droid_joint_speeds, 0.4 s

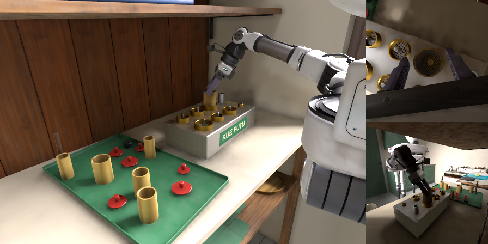R joints 70 99 -80 70 118 -79 136, 826 -268 171, 38 38 -84, 71 -70 0, 65. Torso joints 529. Base. Camera 154 345 420, 75 -53 -40, -59 -81 -3

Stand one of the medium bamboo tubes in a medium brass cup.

[-0.10, -0.16, 0.20, 0.00, 0.12, 0.06, -0.13, 0.41, 0.000, 0.000, 0.000, 0.000]
